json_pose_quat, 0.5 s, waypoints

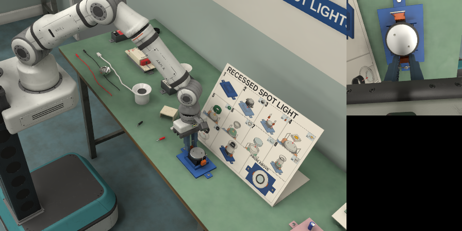R 347 -570 50, -1 -13 -99, -100 10 0, 18. Camera -342 -1278 1086, 48 56 -67, 78 -62 4
{"arm": {"position": [0.347, -0.570, 0.050], "rotation": [0.049, 0.671, -0.739, 0.047], "gripper": 0.018}}

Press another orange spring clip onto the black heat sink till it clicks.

{"arm": {"position": [0.347, -0.569, 0.054], "rotation": [0.052, 0.668, -0.741, 0.043], "gripper": 0.000}}
